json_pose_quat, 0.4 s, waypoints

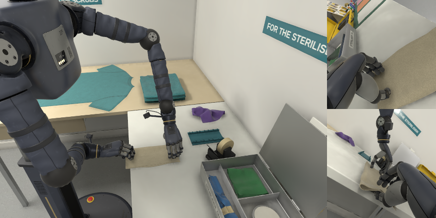R 282 43 871, 63 15 -76, 74 19 65, 13, tips 16 34 123, 21 61 125, 4 64 124, -13 60 122, -28 62 109. L 468 78 865, 1 -2 -100, -27 96 -2, 42, tips 15 -18 124, 21 -75 125, 4 -75 125, -13 -76 121, -27 -78 109. Base. Camera 496 -663 1611, -6 83 -56, 100 6 -1
{"right": {"position": [0.282, 0.043, 0.871], "rotation": [0.212, 0.578, 0.740, 0.270], "gripper": 0.013, "thumb": [0.016, 0.034, 0.123], "index": [0.021, 0.061, 0.125], "middle": [0.004, 0.064, 0.124], "ring": [-0.013, 0.060, 0.122], "little": [-0.028, 0.062, 0.109]}, "left": {"position": [0.468, 0.078, 0.865], "rotation": [0.005, -0.138, 0.990, -0.010], "gripper": 0.042, "thumb": [0.015, -0.018, 0.124], "index": [0.021, -0.075, 0.125], "middle": [0.004, -0.075, 0.125], "ring": [-0.013, -0.076, 0.121], "little": [-0.027, -0.078, 0.109]}, "base": [0.000, 0.000, 0.000]}

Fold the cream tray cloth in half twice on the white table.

{"right": {"position": [0.284, 0.044, 0.880], "rotation": [0.213, 0.578, 0.740, 0.271], "gripper": 0.020, "thumb": [0.015, 0.029, 0.124], "index": [0.021, 0.064, 0.125], "middle": [0.004, 0.064, 0.125], "ring": [-0.013, 0.065, 0.122], "little": [-0.028, 0.067, 0.109]}, "left": {"position": [0.467, 0.078, 0.864], "rotation": [0.004, -0.138, 0.990, -0.010], "gripper": 0.043, "thumb": [0.016, -0.018, 0.125], "index": [0.021, -0.075, 0.126], "middle": [0.003, -0.076, 0.125]}}
